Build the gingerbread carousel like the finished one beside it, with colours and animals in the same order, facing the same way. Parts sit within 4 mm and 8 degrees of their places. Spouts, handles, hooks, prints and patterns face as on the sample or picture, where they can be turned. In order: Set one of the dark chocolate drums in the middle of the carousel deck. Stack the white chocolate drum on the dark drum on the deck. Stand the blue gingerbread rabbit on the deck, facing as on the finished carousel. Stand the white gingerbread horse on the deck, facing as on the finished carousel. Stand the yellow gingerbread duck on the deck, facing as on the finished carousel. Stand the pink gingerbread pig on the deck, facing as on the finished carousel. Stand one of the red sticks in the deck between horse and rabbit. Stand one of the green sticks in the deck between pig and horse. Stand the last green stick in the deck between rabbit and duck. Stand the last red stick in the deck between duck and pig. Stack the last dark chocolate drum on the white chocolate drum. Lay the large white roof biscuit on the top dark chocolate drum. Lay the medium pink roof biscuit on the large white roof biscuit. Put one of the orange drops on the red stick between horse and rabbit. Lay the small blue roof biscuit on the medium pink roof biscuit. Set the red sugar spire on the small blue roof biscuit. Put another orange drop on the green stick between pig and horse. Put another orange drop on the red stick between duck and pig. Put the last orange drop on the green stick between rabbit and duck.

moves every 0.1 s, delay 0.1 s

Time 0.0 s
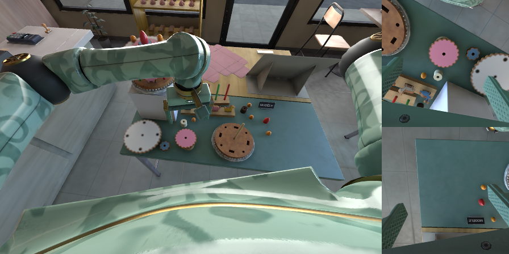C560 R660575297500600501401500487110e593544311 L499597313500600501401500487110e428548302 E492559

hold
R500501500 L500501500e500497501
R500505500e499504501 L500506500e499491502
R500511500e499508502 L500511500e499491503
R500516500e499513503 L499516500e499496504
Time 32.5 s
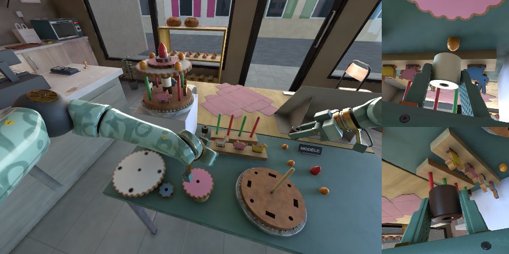C542 R598590340453577544431500427037e636548245 L521610335541576550424499565037e431542305 E500541

R480473470500484501500 L527469485500512500500
R476484464500485500500 L520476488500509500500
R473492459500485500500 L513484492500506500500
R471498456499485500500 L506492496
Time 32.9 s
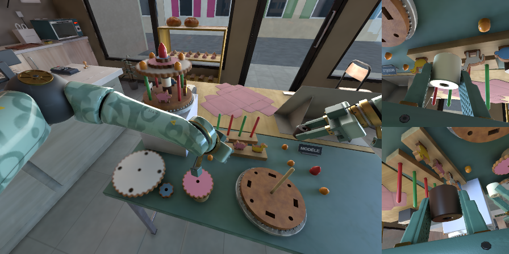C542 R588581327444576533449500414037e637545240 L531599329548577542435499576037e436533305 E500541

R472499456499485500500
R473499457499485501500
R475499460500486501500
R481500469500489500500
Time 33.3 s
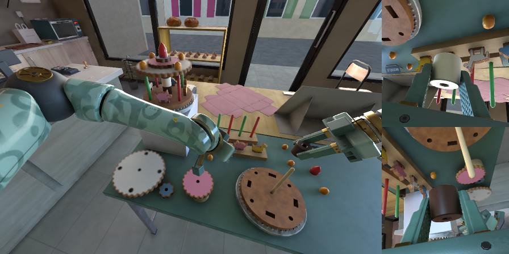C542 R576580309438576520469500405037e638543232 L532598328549577542436499577037e437532305 E500541

R487500479499493500500
R493500490
hold
R499499499500499500500
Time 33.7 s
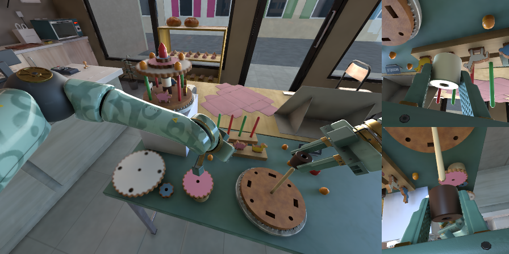C542 R571580301437576514477499403037e638542229 L532598328549577542436499577037e437532305 E500541

hold
hold
R500502499
R500505499
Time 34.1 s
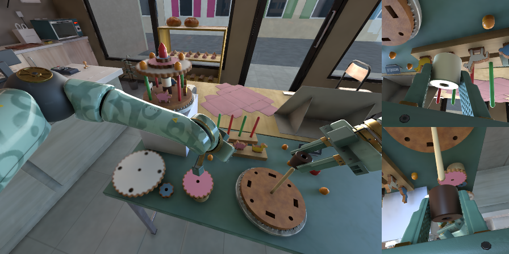C542 R571580301437576514478499403037e638542229 L532598328549577542436499577037e437532305 E500541

R500510499
R500515498
R500521499
R500527499
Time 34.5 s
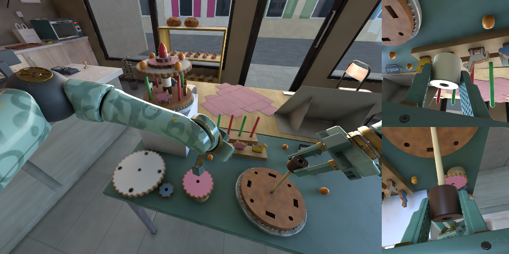C542 R571586301437576514478499403037e638543229 L532598328549577542436499577037e437532305 E500541

R500534499
R500538499500500501500
R500539500
R500539500
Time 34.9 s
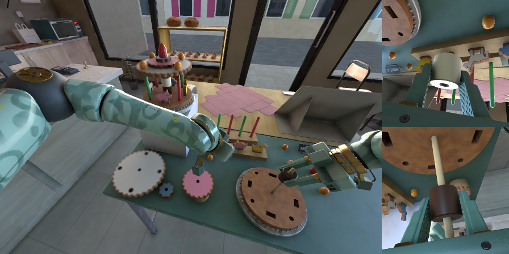C542 R571602301436576514478499402037e638544230 L532598328549577542436499577037e437532305 E500541

R500538499
R500536499
R500531499
R500524499
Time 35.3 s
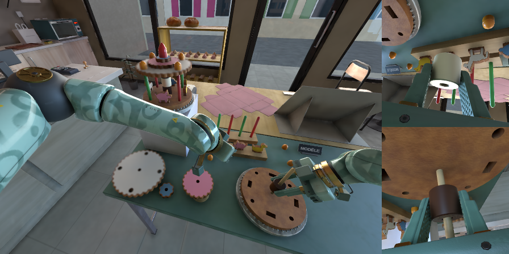C542 R571618301436576514478499402037e638548234 L532598328549577542436499577037e437532305 E500541

R500514499
R500506500
hold
hold
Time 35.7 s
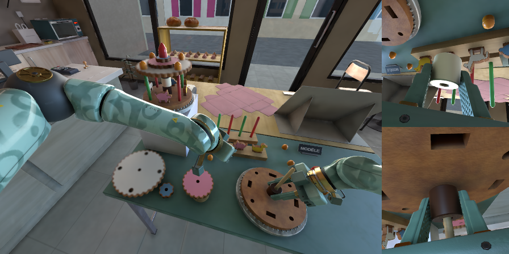C542 R572624301437576514478499402037e637551236 L532598328549577542436499577037e437532305 E500541

hold
R500499499500500500514
hold
R500500500
hold
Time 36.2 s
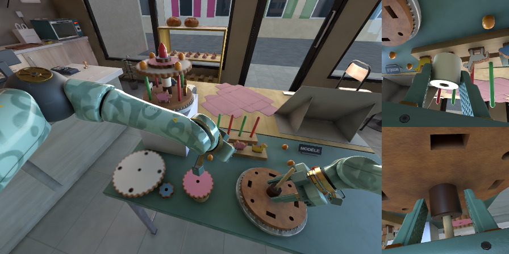C542 R572624301437576514478499402051e637551236 L532598328549577542436499577037e437532305 E500541

R501497499
R505493498
R510486497
R514478497
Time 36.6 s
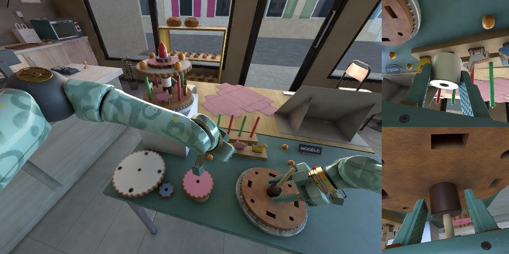C542 R573623301437576514478499403051e637550235 L532598328549577542436499577037e437532304 E500541

R514470497 L502496498500501500500
R511462497 L505490496500502500500
R506456498 L511481493500504500500
R502452499 L517471489500506500500
